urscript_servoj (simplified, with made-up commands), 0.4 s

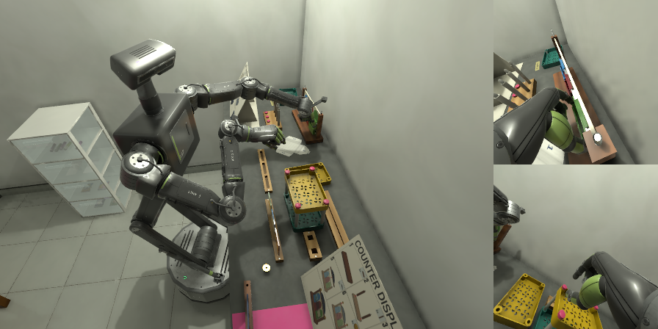R joints 61 6 -69 121 -1 -99 63, 457 91 286, 52 14 -84, 81 23 54, 13, tips 15 27 125, 15 67 126, 7 43 74, -10 40 66, -21 39 59. L joints 78 44 -98 50 53 -73 134, 614 530 85, 37 5 -93, 29 -95 6, 54, tips 15 0 124, 15 -92 126, 6 -45 63, -10 -43 56, -22 -42 51. Torso joints 452. Base. Camera 513 -681 925, -18 70 -69, 98 17 -8
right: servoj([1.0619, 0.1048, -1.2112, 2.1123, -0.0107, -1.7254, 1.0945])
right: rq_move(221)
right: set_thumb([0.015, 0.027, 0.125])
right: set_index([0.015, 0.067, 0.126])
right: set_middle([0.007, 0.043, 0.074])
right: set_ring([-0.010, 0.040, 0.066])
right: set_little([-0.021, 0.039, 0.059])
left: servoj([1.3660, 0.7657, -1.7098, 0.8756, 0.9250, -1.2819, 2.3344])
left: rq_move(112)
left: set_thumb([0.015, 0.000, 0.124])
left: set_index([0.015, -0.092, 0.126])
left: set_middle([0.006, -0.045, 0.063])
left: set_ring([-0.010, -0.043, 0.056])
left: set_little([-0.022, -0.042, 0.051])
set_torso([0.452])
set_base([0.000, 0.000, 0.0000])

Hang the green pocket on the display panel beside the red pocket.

right: rq_move(198)
right: set_thumb([0.015, 0.017, 0.126])
right: set_index([0.015, 0.078, 0.127])
right: set_middle([0.005, 0.046, 0.087])
right: set_ring([-0.010, 0.040, 0.073])
right: set_little([-0.021, 0.038, 0.061])
left: servoj([1.3650, 0.7643, -1.7093, 0.8723, 0.9247, -1.2806, 2.3340])
left: rq_move(152)
left: set_thumb([0.015, -0.008, 0.125])
left: set_index([0.015, -0.084, 0.127])
left: set_ring([-0.011, -0.043, 0.056])
left: set_little([-0.022, -0.042, 0.050])
set_base([0.000, 0.000, -0.0001])
